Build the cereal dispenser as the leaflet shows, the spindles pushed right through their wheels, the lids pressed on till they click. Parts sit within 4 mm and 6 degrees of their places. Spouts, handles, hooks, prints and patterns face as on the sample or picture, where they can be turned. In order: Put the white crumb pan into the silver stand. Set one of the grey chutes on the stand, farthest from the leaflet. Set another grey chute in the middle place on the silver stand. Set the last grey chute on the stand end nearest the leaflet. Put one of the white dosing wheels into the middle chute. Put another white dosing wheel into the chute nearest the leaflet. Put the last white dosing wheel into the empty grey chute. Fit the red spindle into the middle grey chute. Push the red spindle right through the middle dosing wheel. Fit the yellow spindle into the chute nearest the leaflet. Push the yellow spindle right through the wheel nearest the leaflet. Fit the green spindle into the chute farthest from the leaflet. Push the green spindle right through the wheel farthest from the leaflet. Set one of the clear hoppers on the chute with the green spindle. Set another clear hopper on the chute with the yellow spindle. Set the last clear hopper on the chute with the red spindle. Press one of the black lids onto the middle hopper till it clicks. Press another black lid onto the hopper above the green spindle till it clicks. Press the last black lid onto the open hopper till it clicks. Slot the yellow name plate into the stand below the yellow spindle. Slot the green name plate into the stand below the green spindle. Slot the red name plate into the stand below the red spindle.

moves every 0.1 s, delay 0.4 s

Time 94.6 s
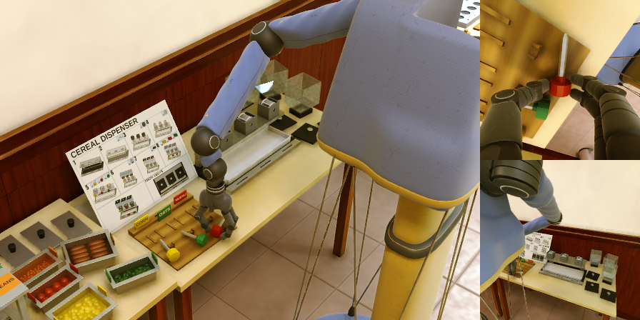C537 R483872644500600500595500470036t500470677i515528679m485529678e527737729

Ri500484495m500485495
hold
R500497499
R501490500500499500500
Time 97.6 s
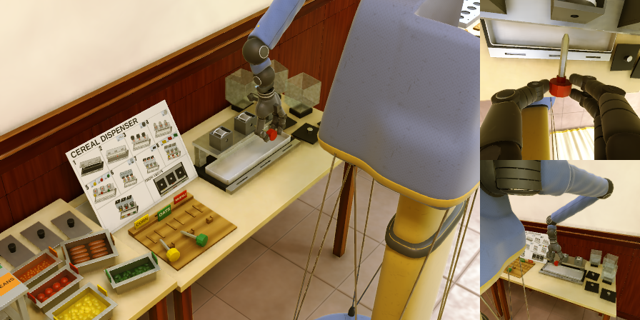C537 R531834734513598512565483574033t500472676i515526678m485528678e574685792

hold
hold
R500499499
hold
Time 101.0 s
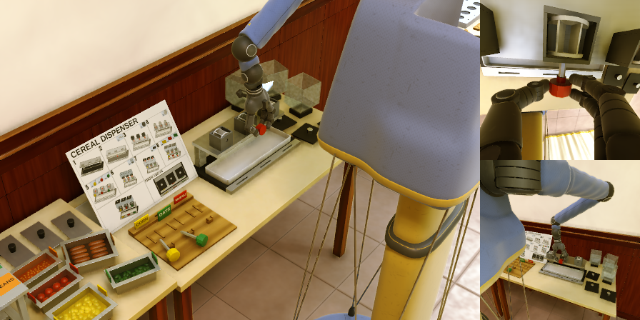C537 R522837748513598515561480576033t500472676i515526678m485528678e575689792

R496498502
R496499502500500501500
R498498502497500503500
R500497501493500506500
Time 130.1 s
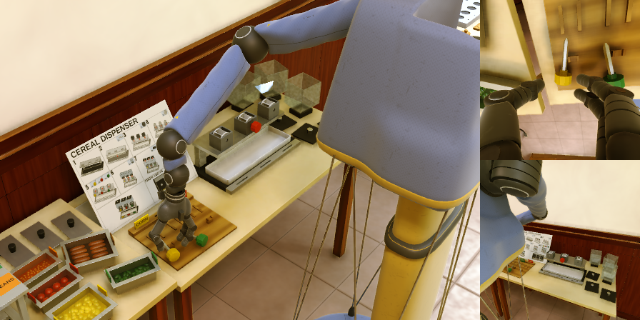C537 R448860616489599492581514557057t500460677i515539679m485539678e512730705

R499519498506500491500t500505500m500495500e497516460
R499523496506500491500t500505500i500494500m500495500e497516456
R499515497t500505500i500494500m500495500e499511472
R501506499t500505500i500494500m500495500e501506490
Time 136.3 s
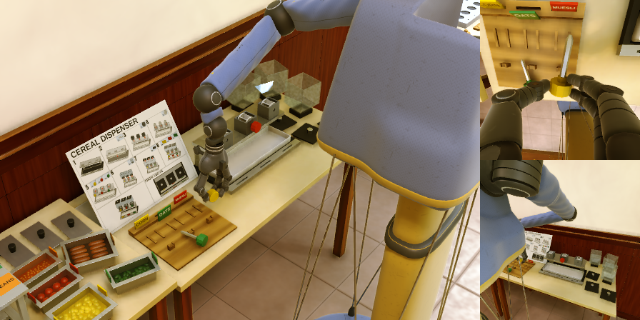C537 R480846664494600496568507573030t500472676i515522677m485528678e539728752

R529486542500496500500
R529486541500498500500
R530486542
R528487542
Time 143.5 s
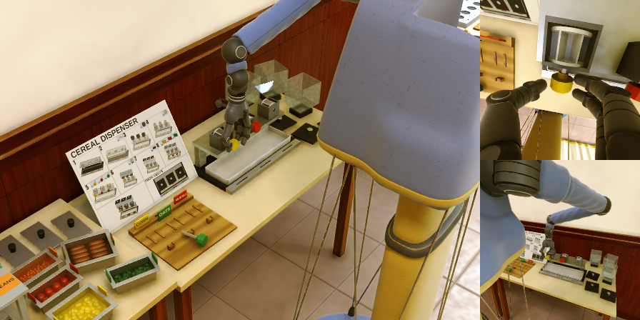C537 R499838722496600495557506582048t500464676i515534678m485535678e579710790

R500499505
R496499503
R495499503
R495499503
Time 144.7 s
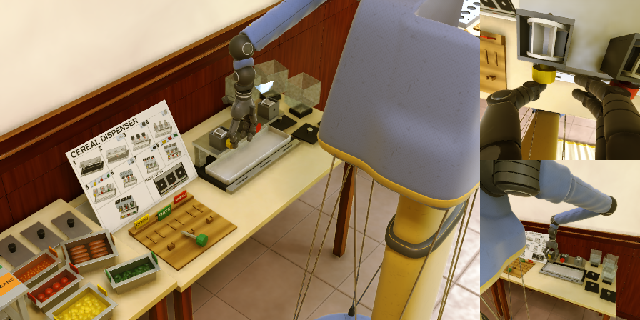C537 R504838729496600495556507582049t500464677i515534678m485535678e586709793

R494481470501500499500e477492493
R488492459501499499500
R484503452
R483509451501499499500
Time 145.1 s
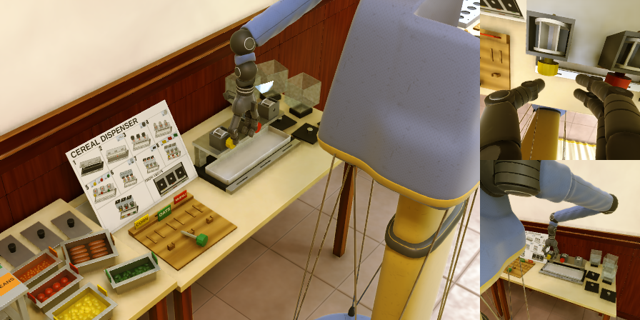C537 R505832728495600495557506582055t500460677i515538678m485538678e586706794

R483513450501498499500
R483514451
R483516452501499499500
R483517452501498499500
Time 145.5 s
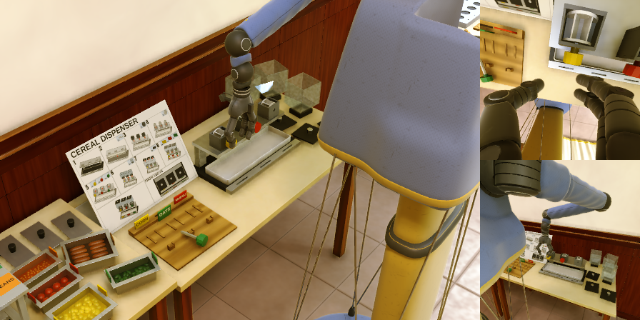C537 R502826715496600496556506583057t500459677i515539678m485539678e574705789

R481517451
R481518451501498500500
R482518452
R482517452
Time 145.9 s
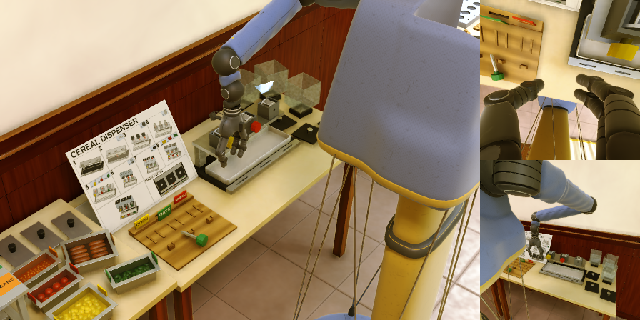C537 R494833692498600497554504584057t500459677i515539678m485539678e556713776

R482517453501499500500
R482517452501498500500
R482518452
R483518453501499500500
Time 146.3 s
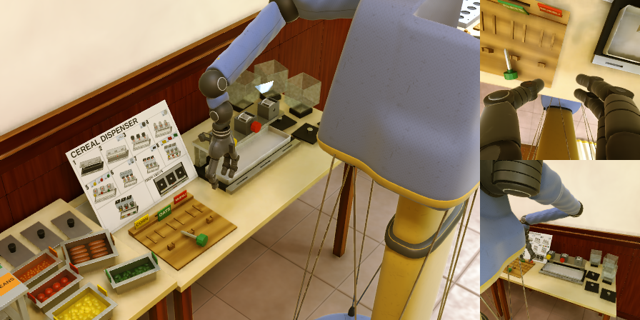C537 R487840675499600498552502585057t500459677i515539678m485539678e541721760

R483518454501499500500
R484519456
R487519465500499501500
R492518475
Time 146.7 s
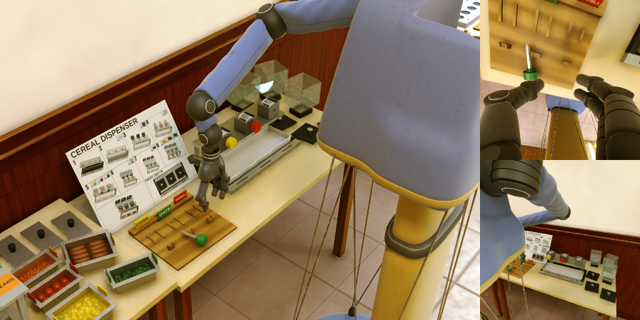C537 R478849652500600499551501586057t500459677i515539678m485539678e529728741

R496511488500499501500
hold
hold
hold
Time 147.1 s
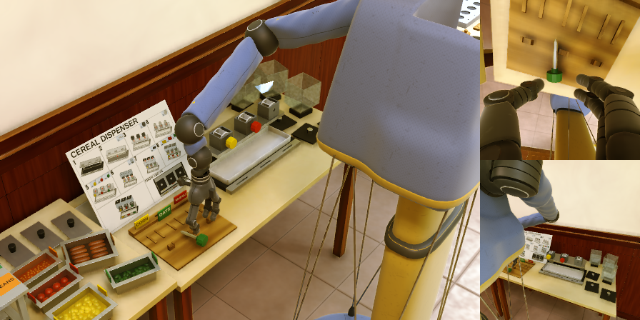C537 R472857635501600500550500587057t500459677i515539678m485539678e522734723

hold
R500499499
R500505499t500506500i500495500m500495500
R501516500
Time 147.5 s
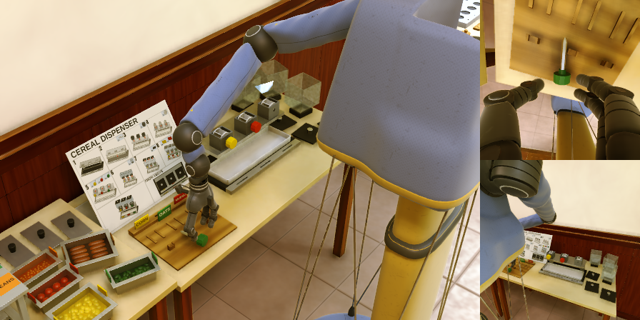C537 R471860632500600500549500587057t500459677i515539678m485539678e521736719

R501524500i500495500m500495500
R501524500t500506500i500495500m500495500
R501519500t500506500i500495500m500495500
R501513499t500506500i500495500m500495500
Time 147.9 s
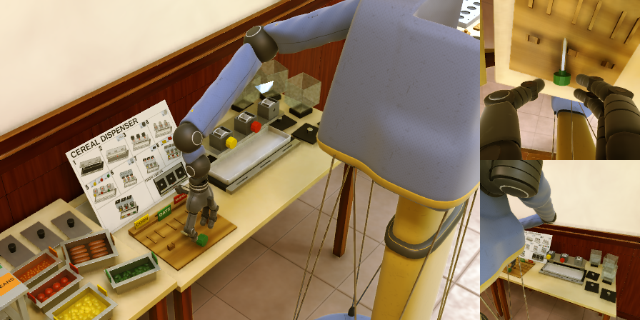C537 R470861632500600500549500587056t500460677i515538678m485538678e521736719

R500506500t500506500i500495500m500501500
Rt500506500i500495500m500501500
Rt500502500i500499500m500499500
Rt500508497i500494498m500492498
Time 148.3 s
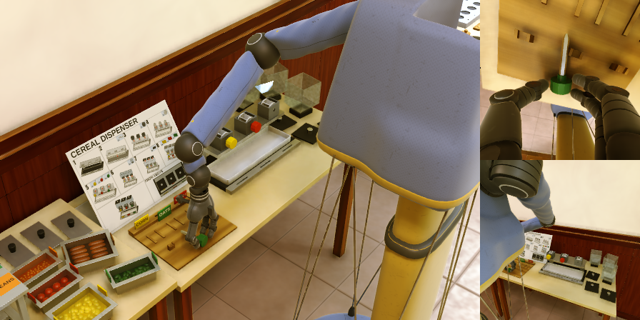C537 R471872632500600500549500587040t500469677i515531678m485531678e523741717

R501500499t500515494i500488496m500487497
Rt500520492i500484495m500484496
Rm500485496
Rm500484495
hold
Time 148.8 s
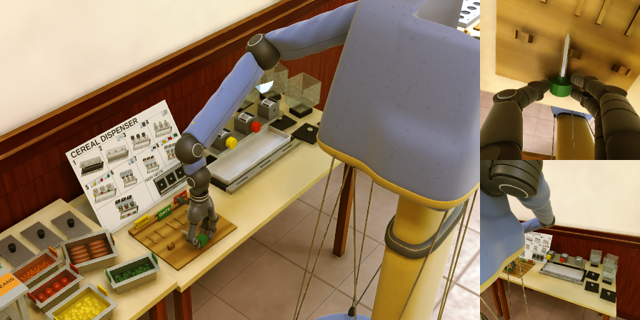C537 R471872632500600500549500587035t500472677i515528678m485530678e523742716

hold
hold
R501499500
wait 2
R502490502
R505481505
R512477515500501500500
R522479525
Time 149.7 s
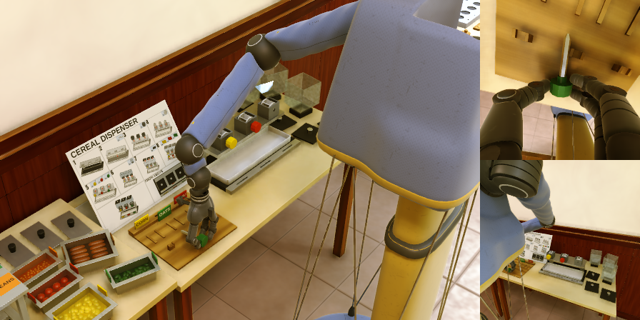C537 R471873632500600500549500587033t500473676i515527678m485529678e523742716

R529482536500502499500
R533483541
R534485542500502499500
R534486542
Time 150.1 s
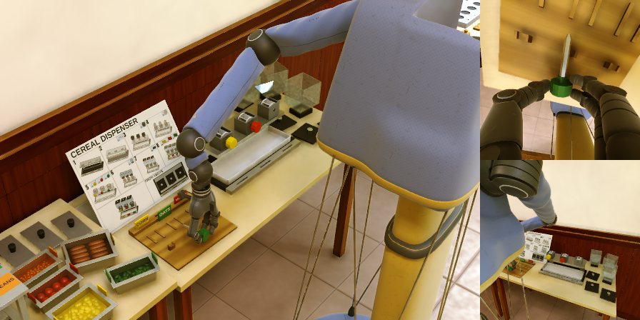C537 R473867635499600500549500587033t500473676i515527678m485529678e524739722

R533486542500502499500
R534486543
R533486543500502499500
R533486543
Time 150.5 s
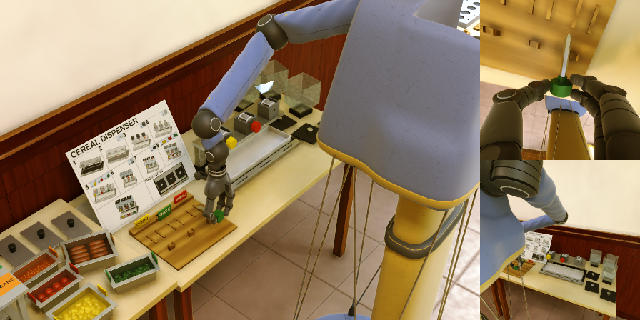C537 R486860652500600500551500586033t500473676i515527678m485529678e533735741

R533486543500502499500
R532486543e539482539
R531486543500502500500e541481537
R531486543500502500500e544481536
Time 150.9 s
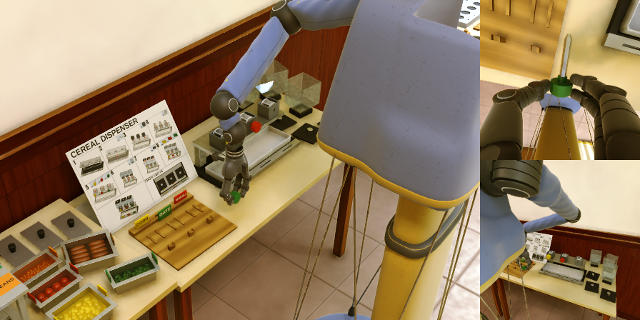C537 R500854670500600499553501585033t500473676i515527678m485529678e546729760

R531486543500502499500
R531485544500502499500
R530486543
R530486544500502499500
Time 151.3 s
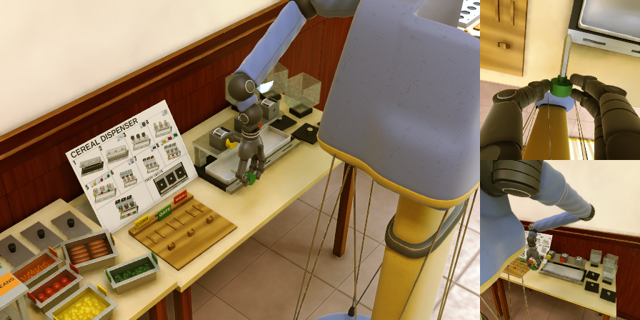C537 R513849689500600499555501583033t500473676i515527678m485529678e563722777

R530485544
R530485544500502500500e554478522
R530486544500502500500e555477520
R529486546
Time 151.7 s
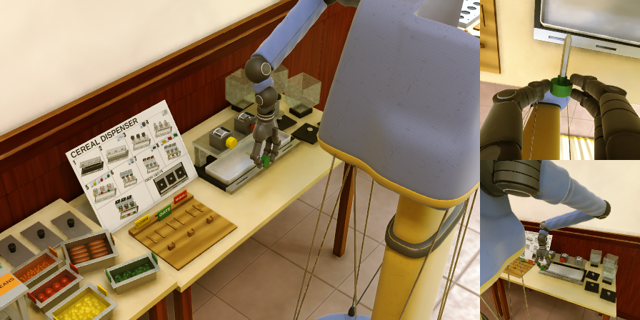C537 R526843708500600499557501582033t500473676i515527678m485529678e583715790

R528486544500502499500
R529485545
R528486546500502500500
R527489546e554482505
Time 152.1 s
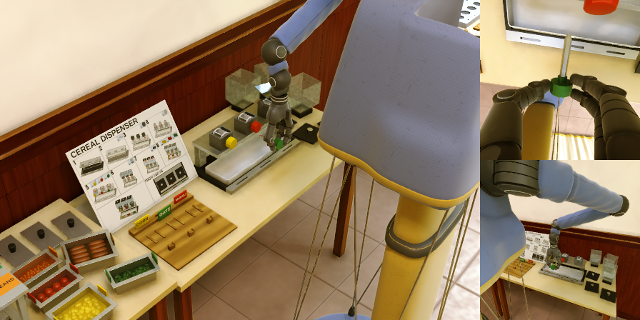C537 R537838725500600499559501580032t500473676i515527678m485529678e605706800

R522496545e543486502
R515503539500501499500e530494500
R506512527e513502499
R498517515e501507499
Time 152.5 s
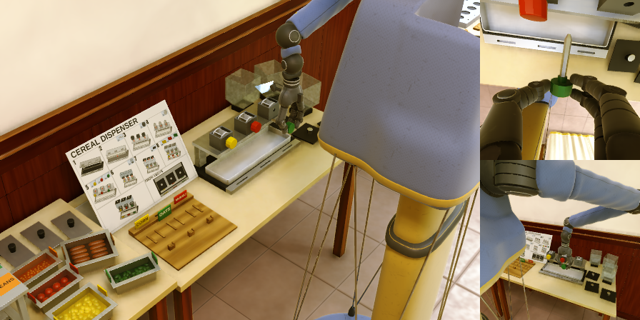C537 R550832747500600498562501579032t500473676i515527678m485529678e628698805

R495513506e497505500
R496505501
R499500499
hold
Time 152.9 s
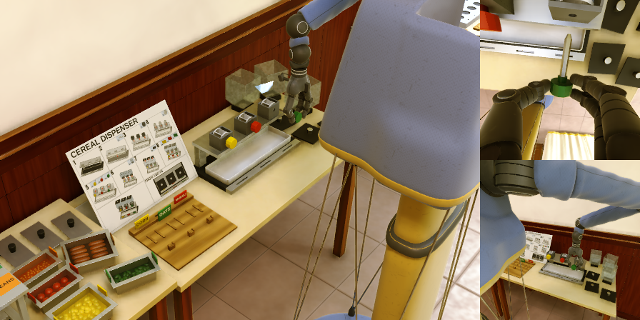C537 R557833763501600498563502578032t500473676i515527678m485529678e641694805

R501499499
hold
hold
hold
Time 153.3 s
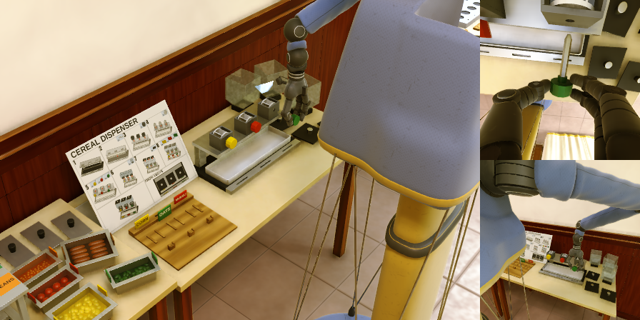C537 R555838766501600498563501578032t500473676i515527678m485529678e639696805

hold
R500498498
R499498498
R499498498
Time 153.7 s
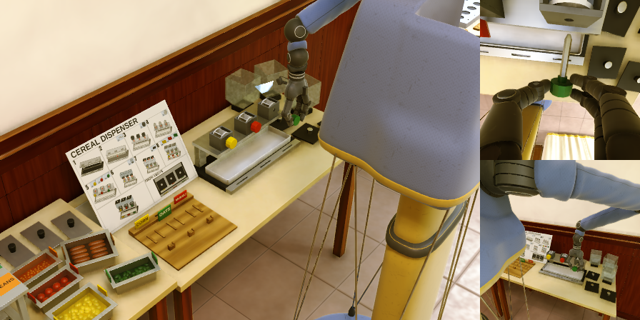C537 R556838766501600498563501578032t500473676i515527678m485529678e640696805

R500498498
hold
hold
hold
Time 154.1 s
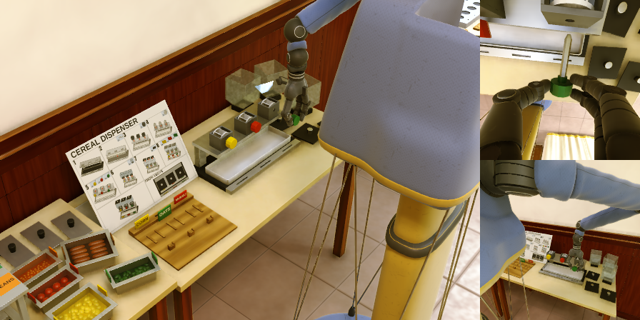C537 R555838766501600498563501578032t500473676i515527678m485529678e639696805

R499498500501500500500
R497497501502499500500
R497497502502498500500
R497497502502498499500
R497497502502499499500
R497497502502499499500
R497498502502499500500
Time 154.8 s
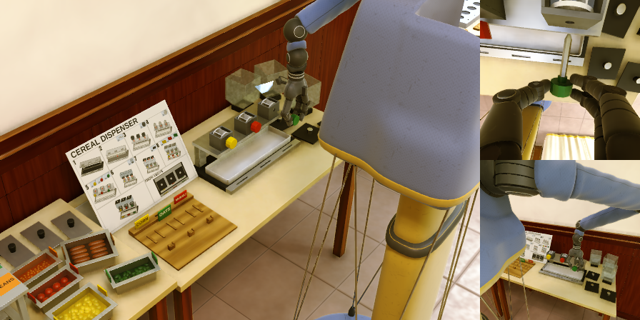C537 R555838766501600499563501578032t500473676i515527678m485529678e639696805

R496498502
R496498502
R496498502
R496498502
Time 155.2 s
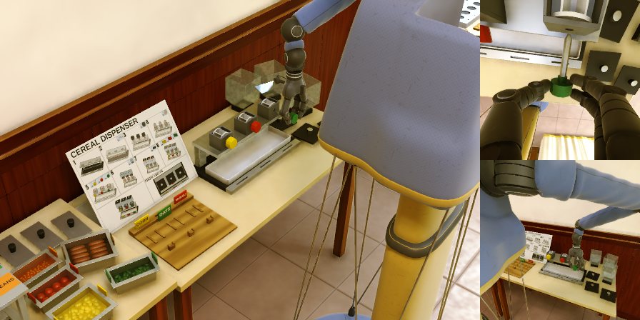C537 R554837767502600501561498579032t500473676i515527678m485529678e636696805

R496498502
R496498503
R496498503
R496498502
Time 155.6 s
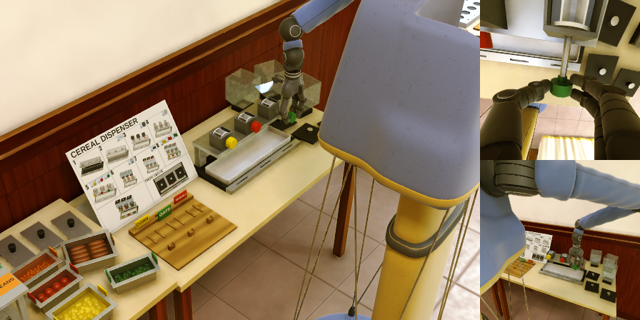C537 R552837769502600502560497580032t500473676i515527678m485529678e635696805

R496498502
R496498502
R496498502
R496498502
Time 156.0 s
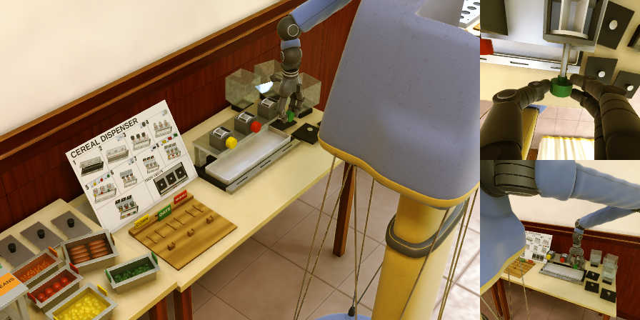C537 R550837771502600502560497580032t500473676i515527678m485529678e634696805

R495498503
R495498503
R496498502
R496499502
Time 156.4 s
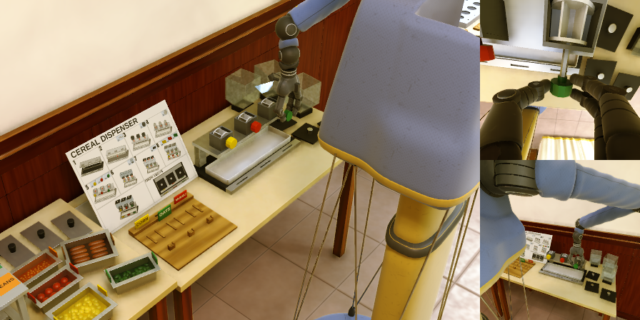C537 R548837772502600502560497580032t500473676i515527678m485529678e633696805

R496499502
R496498502
R496498502
R496498503
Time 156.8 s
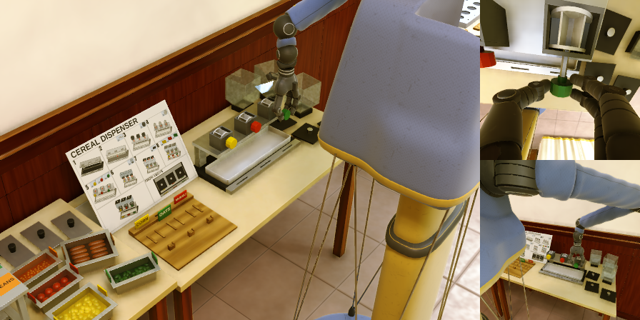C537 R547837774502600502560497580032t500473676i515527678m485529678e632695805

R496498503
R496498502
R496498502
R496498502
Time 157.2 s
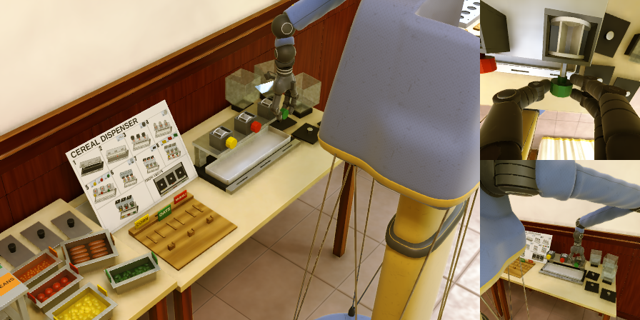C537 R545837775502600502560497580032t500473676i515527678m485529678e630696805

R496498502
hold
R499498500
hold
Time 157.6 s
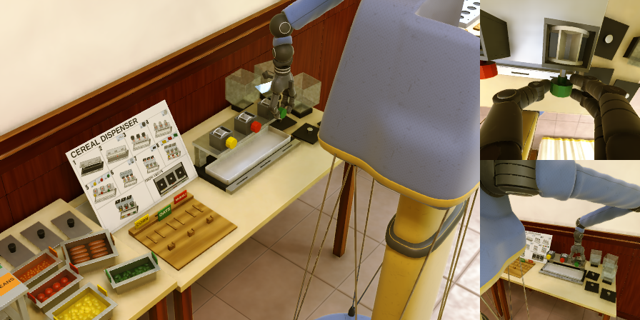C537 R543837777502600502560497580032t500473676i515527678m485529678e629696805

hold
Rt500513496i500489497m500488497
Rt500505499i500496499m500496499
Rt500499500i500501500m500501500
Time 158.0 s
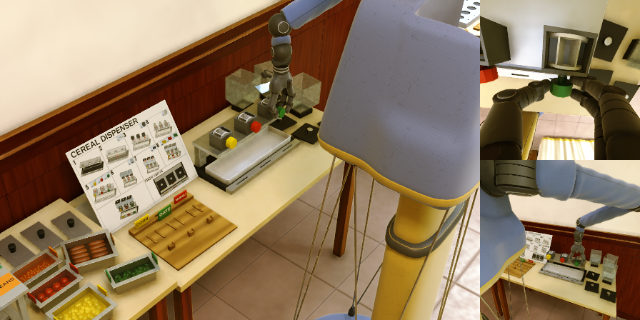C537 R542837778502600502560497580032t500473676i515527678m485529678e629696805

Rt500498500i500502500m500502500
Rt500497500i500503500m500503500
Rt500497500i500504500m500504500
Rt500494500i500506500m500505500
Ri500504500m500502500
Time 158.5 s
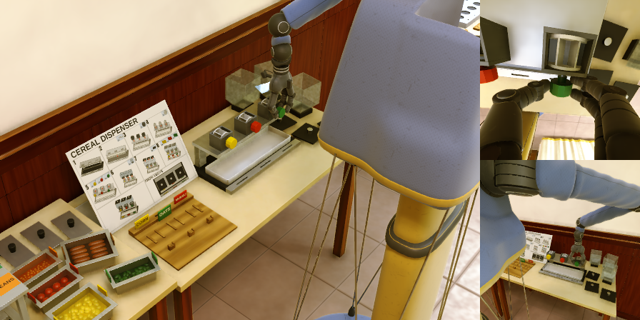C537 R542837778502600502560497580036t500471677i515528678m485530678e629695805

hold
Ri500501500
hold
hold
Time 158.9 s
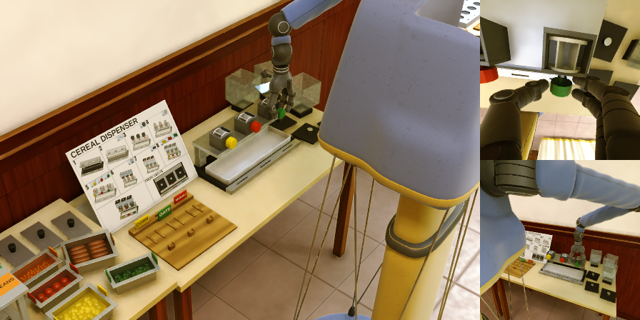C537 R542837778502600503560497580043t500468677i515532678m485534678e629695805

R508499493
R516499490
R521499495
R520499504e518495501
R516499510e516494501
R511498511e513497500
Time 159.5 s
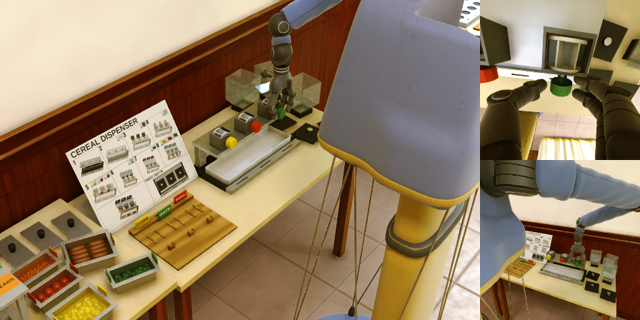C537 R543837777502600503560497580048t500464677i515534678m485535678e629696805

R504498508
R500498505
R497499503
R496498503
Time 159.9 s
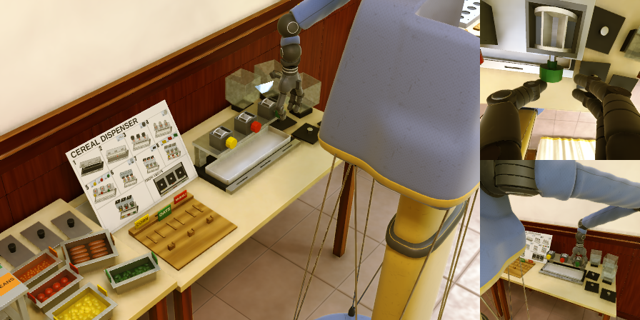C537 R551837778501600503560497580048t500464677i515534678m485535678e637694806

R495499503
R495499503
R497499502
hold
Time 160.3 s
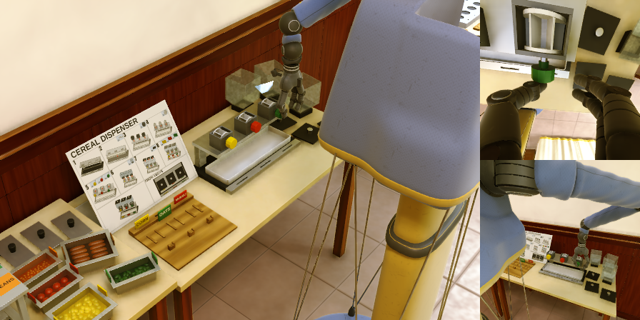C537 R552837781502600502560497580048t500464677i515534678m485535678e638694806

hold
hold
R502487496t500491500i500509500m500508500
R505476495t500480499i500517500m500517500
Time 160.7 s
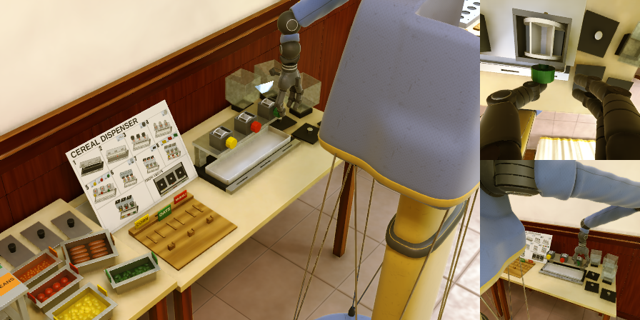C537 R550837783502600502560497580048t500464677i515534678m485535678e637694806

R508469500t500472499i500524500m500524500
R511469509t500473500i500527500m500527500
R513476525500501499500t500474500i500527500m500527500
R516484540t500485500
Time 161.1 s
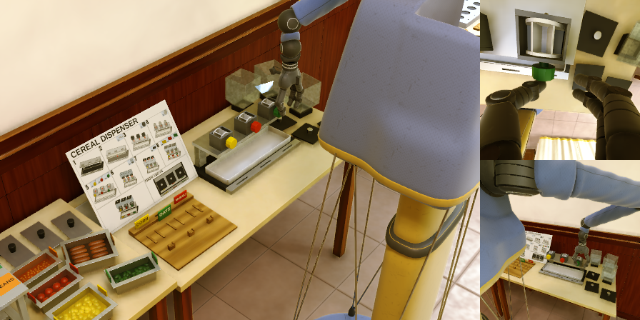C537 R550834782501600502560497580056t500460677i515538678m485538678e638693806

R517493550499503500500e523492498
R516498552499505501500e520494498
R516502552500506501500
R516505552500507500500
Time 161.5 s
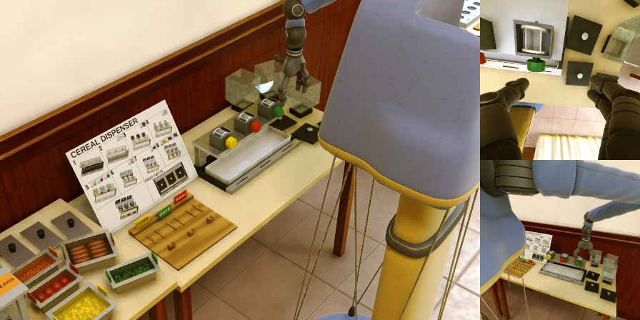C537 R555823789502600503561497579120t500427677i515569679m485569679e646687806

R516505552500507500500
R515506552500507501500
R515507550501506501500
R514509547501506501500e496504500
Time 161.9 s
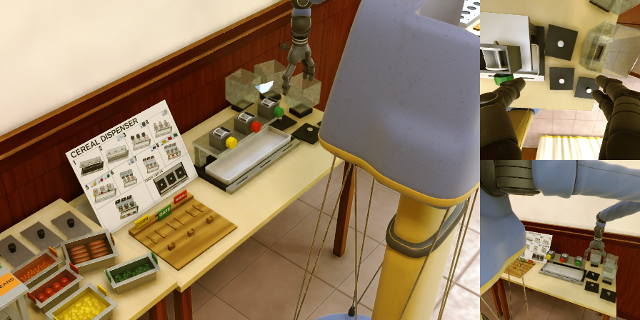C537 R562823812501600501566499575130t500423676i515575679m485575678e655684805

R511511537501504501500
R507512525501503500500
R504508511
R502502502
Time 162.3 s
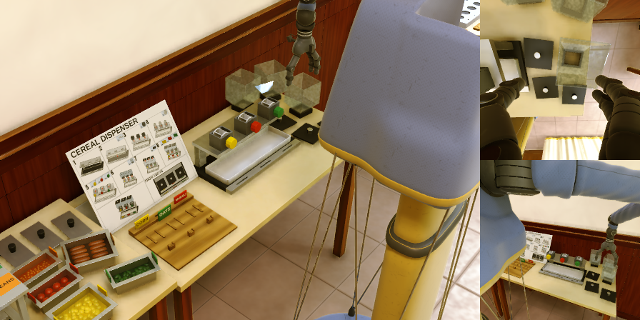C537 R567827831500600500572500569130t500423676i515575678m485575678e658686805

hold
hold
hold
hold
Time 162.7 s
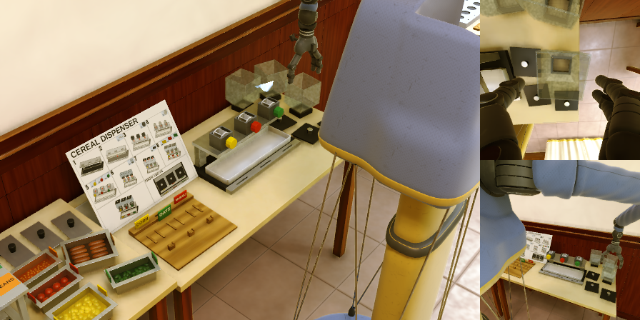C537 R571832844500600499576500565130t500423676i515575678m485575678e655687805

R499510502t500507500i500496499m500496499
R498521504
R499526503i500496500m500496500
R500523501i500494500m500494500
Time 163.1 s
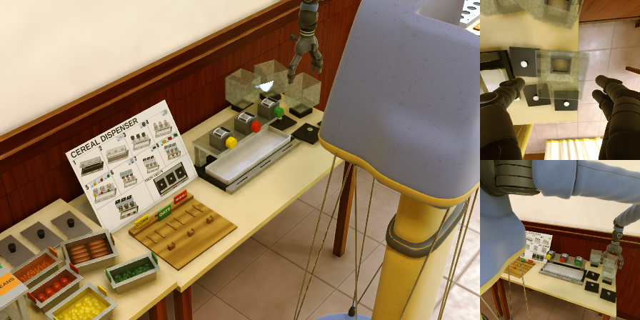C537 R571832843500600500576500566130t500423676i515575678m485575678e656687805

R500516500i500494500m500494500
R501508498t500501500
Rt500502500i500494500m500494500
R500499499t500503500i500494500m500494500
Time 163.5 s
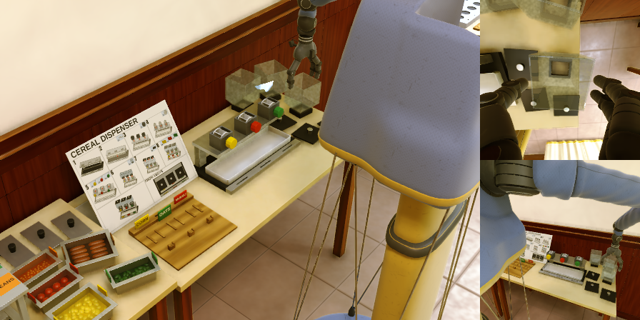C537 R570839845500600500576500566120t500429676i515571678m485571678e652691805

Rt500503500i500494500m500494500
Rt500501500i500499500m500499500
R500498498t500505501i500496501m500496501
R500498498t500512501i500491501m500491501
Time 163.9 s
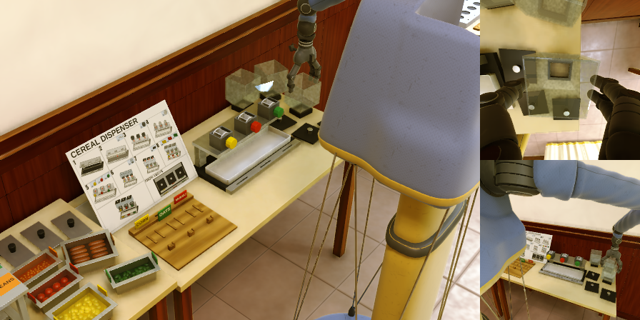C537 R571844845500600500576500566111t500431676i515564678m485564678e650694805

Rt500517501i500487501m500487501
Ri500487500
R500497498t500517500i500486500m500485500
R500489498i500486500
R499477498m500486500
R496461494500499501500
R493450487
